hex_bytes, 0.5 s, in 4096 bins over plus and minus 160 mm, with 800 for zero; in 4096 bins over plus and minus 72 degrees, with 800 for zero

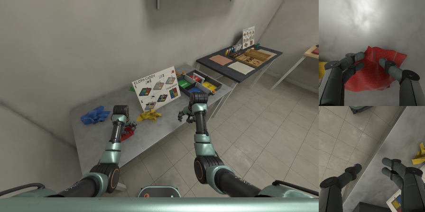R 180 616 408, -9 99 9, -93 -11 34, 42, tips 0 -30 145, 12 29 147, -12 29 147. L -216 707 379, 0 100 0, -71 0 -70, 30, tips 0 24 146, 12 -23 147, -12 -23 146. Base. Head 0 49. Camera 1552, 0 75 66, 100 0 0

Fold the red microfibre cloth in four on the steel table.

800800800800800800AB58008008008008008008008008007F38028167FB80680CC958007FD80280081280880081F808800800800800800
